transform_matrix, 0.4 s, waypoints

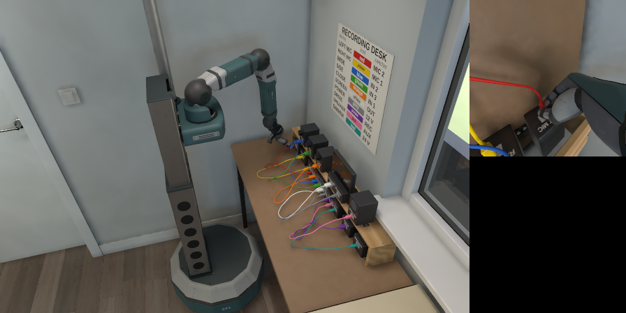R 533 192 44, 68 -34 -65, -8 85 -52, 1, tips 16 36 124, 16 59 125, 7 45 63. Base. Camera -13 -1339 1219, 12 79 -60, 97 -21 -9
matrix: -0.728 -0.075 0.681 0.533 -0.404 0.850 -0.338 0.192 -0.554 -0.521 -0.649 0.044; gripper: 0.001; thumb: 0.016 0.036 0.124; index: 0.016 0.059 0.125; middle: 0.007 0.045 0.063
base: 0.000 0.000 0.000

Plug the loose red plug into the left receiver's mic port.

matrix: -0.727 -0.074 0.683 0.538 -0.403 0.851 -0.337 0.192 -0.556 -0.520 -0.649 0.045; gripper: 0.000; thumb: 0.017 0.047 0.120; index: 0.018 0.048 0.122; middle: 0.007 0.045 0.064
